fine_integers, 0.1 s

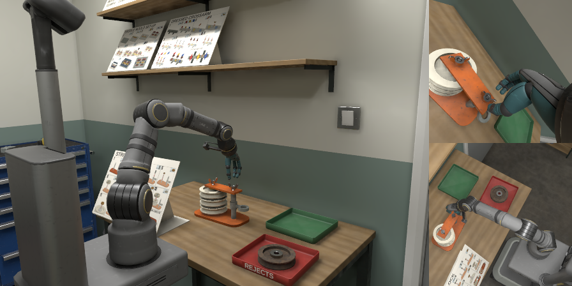R 585 81 197, -7 -1 -100, 98 17 -7, 33, tips 13 16 105, 18 62 106, 4 62 106. Base. Camera -411 -765 574, 71 68 -18, 68 -73 -2
58475,8084,19667,-19980,-23660,795,3326,1251,1608,10457,1805,6195,10557,375,6194,10561,0,0,0

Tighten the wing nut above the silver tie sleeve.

56705,6320,20447,-19577,-23180,1846,3313,1276,1556,10414,1801,6198,10555,379,6182,10556,15,-7,-2
